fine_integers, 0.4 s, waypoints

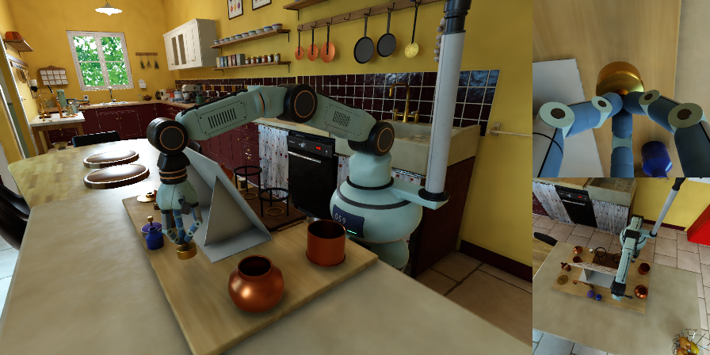R 679 6 112, 0 0 -100, 82 -57 0, 3, tips 0 -8 146, 8 6 147, -8 6 147. Base. Camera 826 629 477, -50 -79 -34, -84 55 -4
67888,554,11178,-27806,-14567,27,289,0,-796,14614,831,592,14690,-831,587,14716,0,0,0

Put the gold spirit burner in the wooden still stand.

65487,6980,15017,-28202,-14097,72,969,0,803,13626,-1266,-709,13092,1368,-812,13017,-3,-18,0
